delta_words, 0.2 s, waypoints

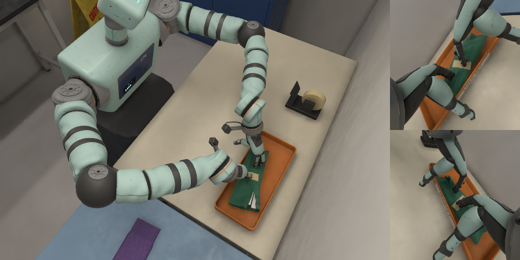R 104 836 354, -25 93 28, 97 25 1, 81, tips 10 -25 96, 18 94 102, 4 97 104. L 164 839 423, -24 96 15, -65 -27 71, 81, tips 13 10 103, 18 -90 104, 4 -88 105. Base. Camera 883, -1 85 52, 100 1 0

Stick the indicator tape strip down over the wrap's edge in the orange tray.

R left 4 up 4 away 2 tipaway 0t500500500i500501500m500501500 L left 1 down 1 tipaway 0t499499500i500500500m499502500 B500499500
